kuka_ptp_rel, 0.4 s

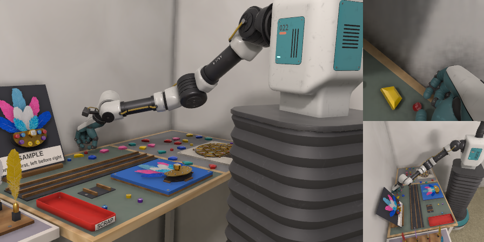R joints 12 49 54 23 -47 45, 382 -724 16, 0 0 -100, 51 -86 0, 9, tips 17 30 107, 18 64 108, 6 43 74, -10 40 66, -21 39 60. Torso joints 388. Base. Camera 722 656 391, -47 -86 -18, -88 47 4

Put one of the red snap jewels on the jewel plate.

PTP_REL {A1 2.91, A2 -2.04, A3 -5.13, A4 -1.39, A5 2.78, A6 -2.23}
GRIP(8.9)
